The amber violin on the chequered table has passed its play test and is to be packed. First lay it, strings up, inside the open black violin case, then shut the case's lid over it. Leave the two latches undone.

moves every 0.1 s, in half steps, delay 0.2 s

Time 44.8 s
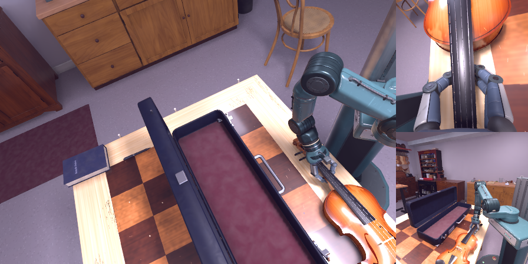C554 R579723344538571440409518463011t500488623i510514623m490514623e561626376

Rm500495500
Rt500500499i500500499m500494500
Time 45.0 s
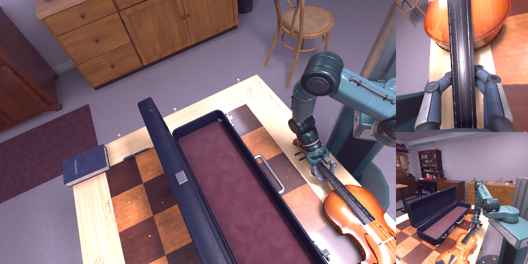C554 R579723344538571440409518463005t500492622i510511623m490511623e561626376

Rt500507497i500493497m500495498
Rt500519489i500484492m500487493
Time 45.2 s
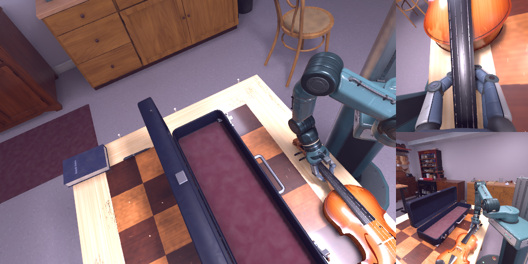C554 R579723344538571440409518463000t500494623i510510624m490508624e561626376

Rt500527481i500476487m500480487
Rt500526479i500477486m500479486
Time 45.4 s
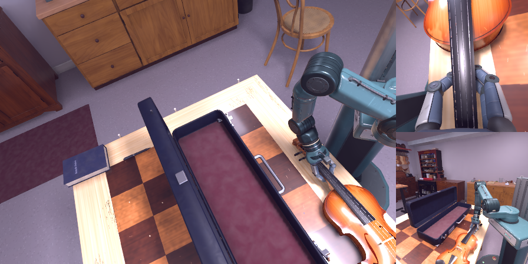C554 R579723344538571440409518463000t500495622i510509623m490505623e561626376

Rt500522483i500479488m500481488
Rt500516488i500485491m500487492
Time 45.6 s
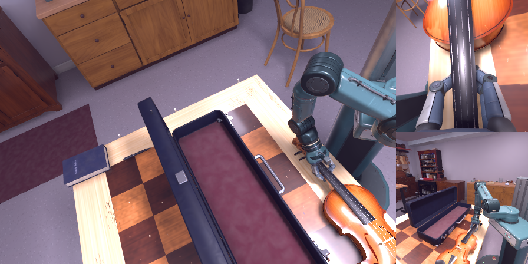C554 R579723344538571440409518463000t500502619i510503621m490502621e561626376

Rt500512492
Rt500512491i500487493m500489494
